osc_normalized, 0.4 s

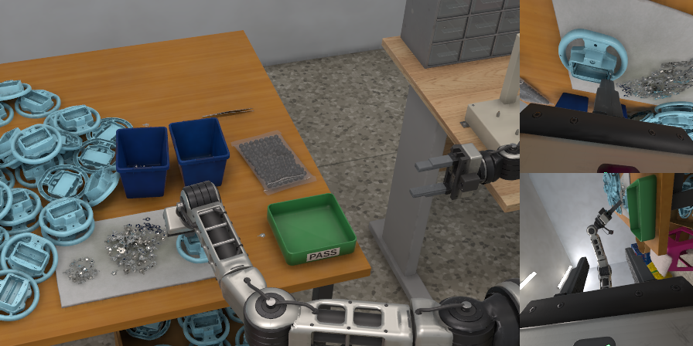R 489 73 134, 0 100 0, 0 0 -100, 60. L 553 539 50, 50 -1 -86, 1 100 0, 0. Camera -650 806 1304, 71 -24 -66, -30 -95 3

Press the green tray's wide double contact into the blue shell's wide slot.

[0.000, 0.000, 0.000, 0.000, 0.000, 0.000, -0.10, -0.002, 0.003, -0.036, 0.000, 0.000, 0.000, 1.00]
